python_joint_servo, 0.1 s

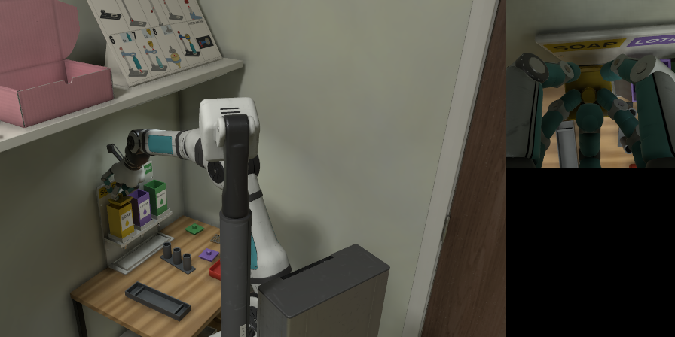R joints -9 19 86 8 44 129, 731 136 1076, 50 18 -85, -44 -79 -43, 28, tips 0 -31 146, 29 -10 146, 8 12 149, 12 -17 93, -18 -5 148. Torso joints 568. Camera -601 530 1802, 74 -51 -43, -56 -83 2
arm.servo_j([-0.162, 0.328, 1.502, 0.147, 0.766, 2.243])
arm.gripper.move(0.028)
arm.move_thumb(0.000, -0.031, 0.146)
arm.move_index(0.029, -0.010, 0.146)
arm.move_middle(0.008, 0.012, 0.149)
arm.move_ring(0.012, -0.017, 0.093)
arm.move_little(-0.018, -0.005, 0.148)
torso.move(0.568)

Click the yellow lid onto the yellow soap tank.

arm.servo_j([-0.169, 0.352, 1.493, 0.133, 0.743, 2.268])
arm.gripper.move(0.026)
arm.move_middle(0.005, 0.009, 0.147)
arm.move_little(-0.015, -0.003, 0.147)
